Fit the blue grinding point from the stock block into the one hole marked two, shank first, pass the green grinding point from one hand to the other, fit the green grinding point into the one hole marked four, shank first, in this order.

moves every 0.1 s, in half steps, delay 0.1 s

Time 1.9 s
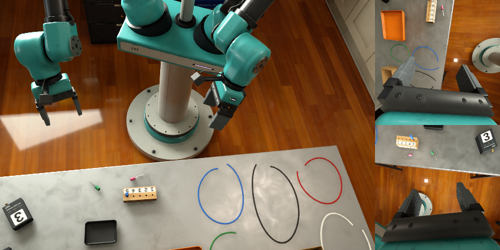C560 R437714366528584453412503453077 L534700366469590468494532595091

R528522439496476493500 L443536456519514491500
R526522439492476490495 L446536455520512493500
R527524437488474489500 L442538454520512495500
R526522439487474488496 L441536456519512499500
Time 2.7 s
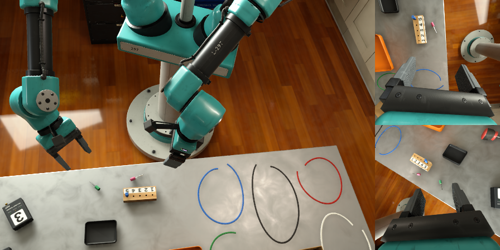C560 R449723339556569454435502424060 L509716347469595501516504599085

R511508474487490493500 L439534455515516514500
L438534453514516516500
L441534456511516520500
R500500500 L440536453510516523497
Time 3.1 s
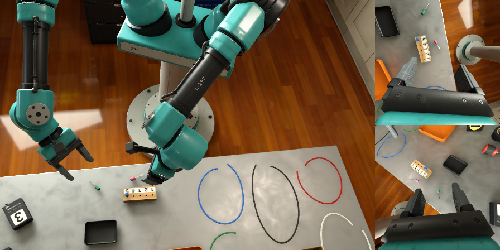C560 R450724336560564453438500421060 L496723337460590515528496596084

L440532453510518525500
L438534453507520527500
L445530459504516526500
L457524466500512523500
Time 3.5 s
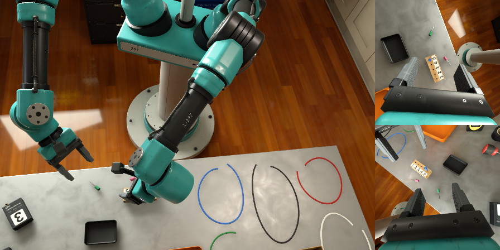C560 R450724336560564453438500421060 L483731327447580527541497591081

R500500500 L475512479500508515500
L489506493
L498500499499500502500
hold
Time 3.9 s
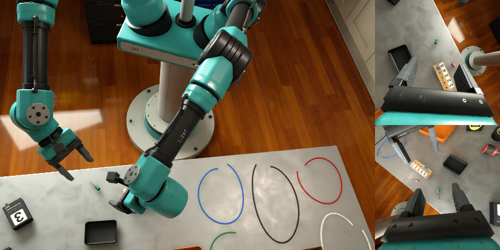C560 R450724336560564453438500421060 L480732324443577529545500589081

hold
L500502500500500500492
L499506502
L499512504500500500482
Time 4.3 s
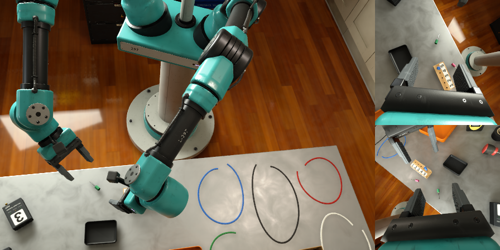C560 R450724336560564453438500421060 L480733324442577528545500589073

L500518506
L500522506500500500483
L500524506
L500524508500500500482
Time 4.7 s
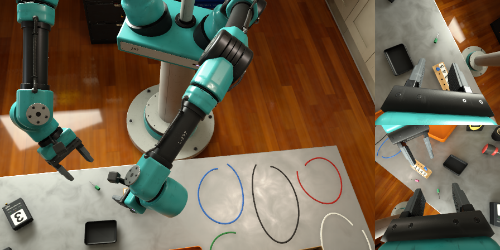C560 R450724336560564453438500421060 L480738326442577529545500589042

L500524506
L500524506500500500489
L501526504
L501528502500500500497
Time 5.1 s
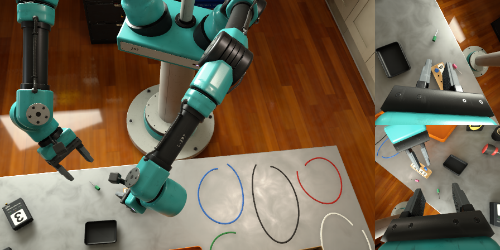C560 R450724336560564453438500421060 L480743327442577529545500589027

L502524501
L500518500
L500512500
L500508500
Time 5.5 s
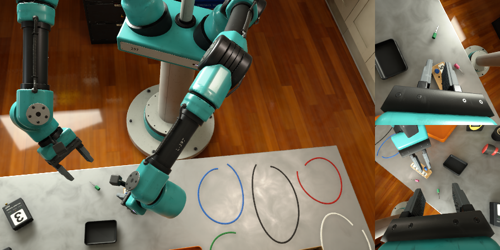C560 R450724336560564453438500421060 L480747327442577529545500589024

hold
L500502500500498500476
hold
L500500500
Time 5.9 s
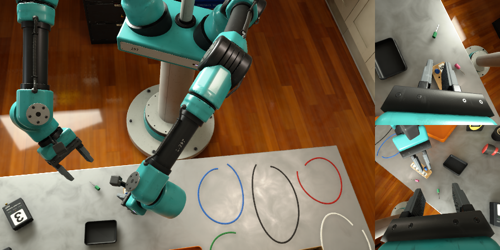C560 R450724336560564453438500421060 L480747327442576528544500590010

hold
hold
hold
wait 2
L500486500
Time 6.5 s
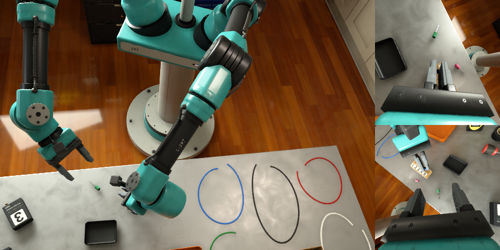C560 R450724336560564453438500421060 L480747327442576528544500590009

L500472500
L504468501
L512474501
L532484502
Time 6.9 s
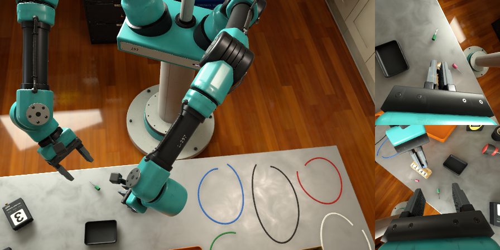C560 R450724336560564453438500421060 L481741328442577528544500590009

L552496505
L563500506
L554502508
L534504503
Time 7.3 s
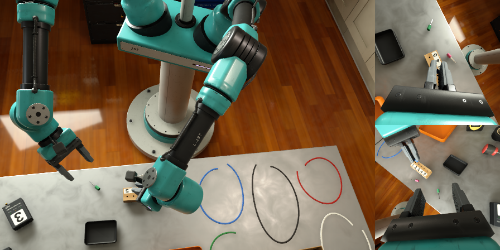C560 R450724336560564453438500421060 L493741329442576528544500590009

L510508501
L500510500
L500510500
L500508500
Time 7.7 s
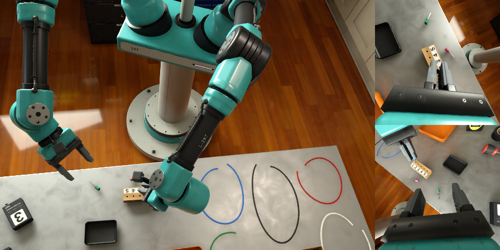C560 R450724336560564453438500421060 L494743329442577528544500590009

L500508500
L500510500
L500510500
hold
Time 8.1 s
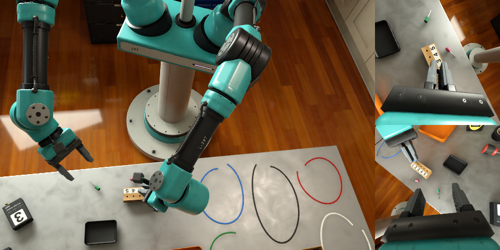C560 R450724336560564453438500421060 L494745329442577528544500590009

hold
hold
L500506500
L500512500
L500514500
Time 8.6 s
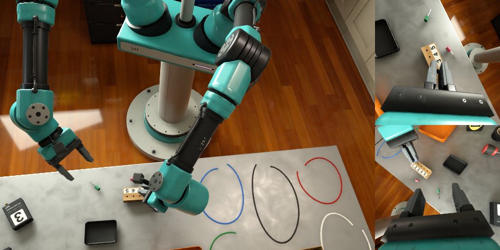C560 R450724336560564453438500421060 L494746329442577528544500590009

L500510500
hold
hold
L500502500500500500514
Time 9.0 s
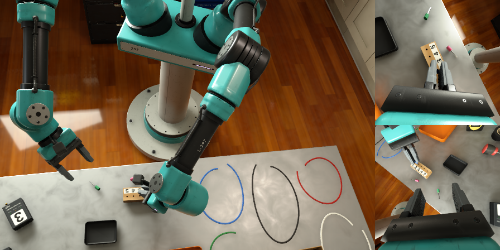C560 R450724336560564453438500421060 L494747329442576528544500590009

hold
hold
hold
R500506500 L500498500
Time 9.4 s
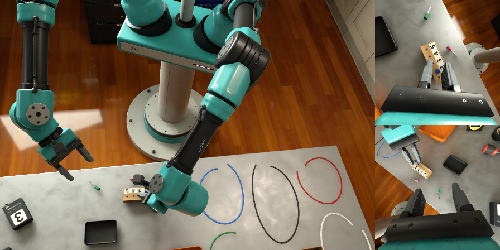C560 R450724336560564453438500421060 L494748329442576528544500590023

R506540502 L500486500
R513578505 L500474500
R517596506 L500460500
R514590508 L500452500502500501511
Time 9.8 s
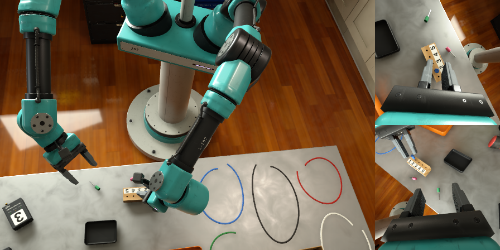C560 R452738337560564453438500421060 L494742329442576528544500590023

R507554504 L500450500509496506500
R502516501 L498456499515492512520
R500500500 L501458498520490518500
L501460498524490521516
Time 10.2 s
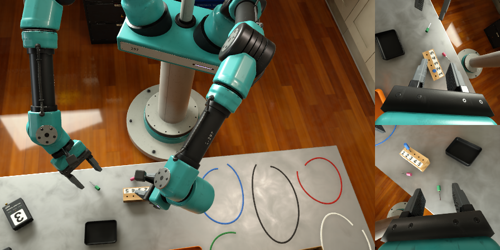C560 R453745337560564453438500421060 L494732329435568532540495592046

L501460498524492521500
L498460499522494520510
L500466500518494517500
L501474498513496514500
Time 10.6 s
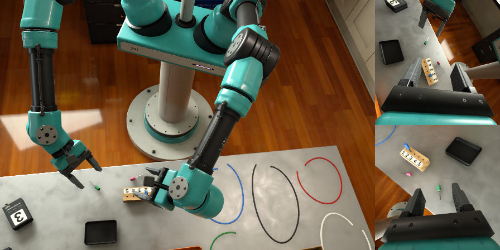C560 R453745337560564453438500421060 L494724329424553538536486592065

L500486500506500508500
L500496500503500503500
hold
hold
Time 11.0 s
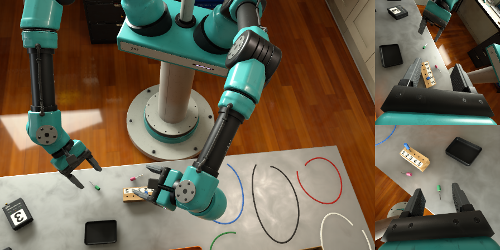C560 R453745337560564453438500421060 L494722329422549539536484592065

R501504498500498500493
R502508499500496500481
R505514497
R505516497500498500479
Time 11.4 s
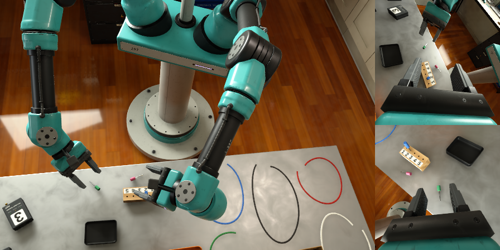C560 R454747337561564454440500420041 L494722329422549539536484592065

R505516497500496500500
R505516497500496500489
R505520495
R503520497500498500497
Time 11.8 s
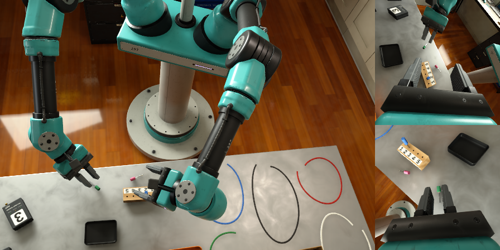C560 R455751336562564455442500419021 L494722329422549539536484592065

R502518499
R500516500
R500514500
R500510500
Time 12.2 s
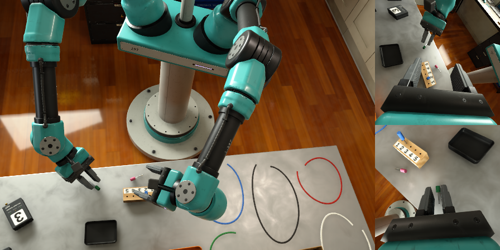C560 R455754336563564456442500418018 L494722329422549539536484592065

R500510500
R500512500
hold
hold
R500506500
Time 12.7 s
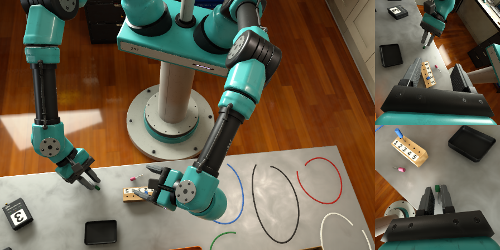C560 R455755336563564456442500418018 L494722329422549539536484592065

R500502500500500500482
hold
hold
hold
hold
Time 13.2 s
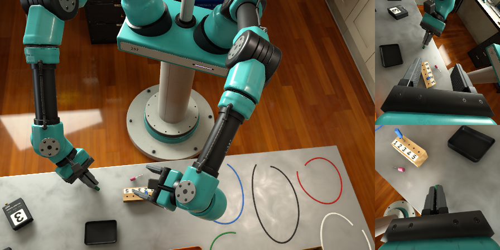C560 R455755336563564455442500418002 L494722329422549539536484592065

hold
R502488501 L498490501505500505500
R502472501 L495476505511500513500
R502454501 L490464506516498519500
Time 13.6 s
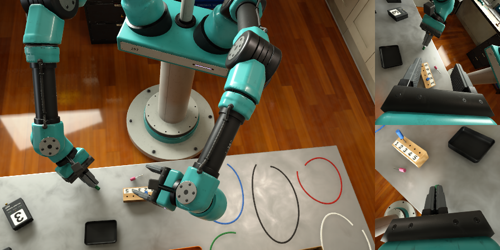C560 R455752336563564455442500418002 L493720329420544541537482591065

R506444502501500498500 L488456505519498523500
R520426503499502487500 L490452506520500526500
R534416505499502473500 L490452506520502526500
R542410507496502466500 L490452508520504528500
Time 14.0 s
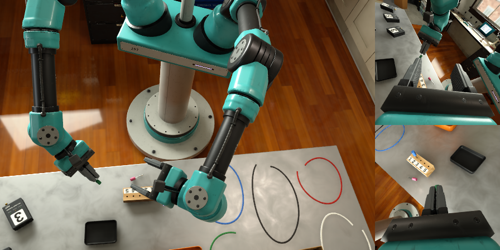C560 R459737336568558454441505419002 L491710331414523546540476588065

R544410507497500464500 L488452507520506528500
R546410508497500464500 L488456507518506527500
R544412507495500465500 L483464510516506525500
R544410507493500465500 L473474518510504517500
